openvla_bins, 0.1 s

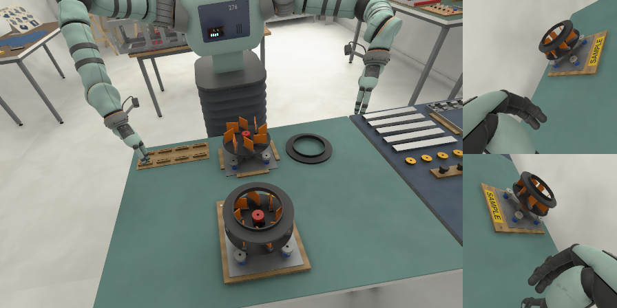R -268 11 730, 10 73 67, 61 49 -62, 14, tips 12 26 104, 20 53 105, 6 53 105. L 378 -143 710, 11 73 67, 38 -65 66, 46, tips 13 -10 104, 20 -68 105, 6 -69 105. Base. Camera 644, -10 -73 -67

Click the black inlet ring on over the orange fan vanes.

128 128 128 128 128 128 47 128 128 128 128 128 128 128 128 128 127 129 136 129 130 132 146 128 128 128 128 128 128 128 128 128 128 128 128
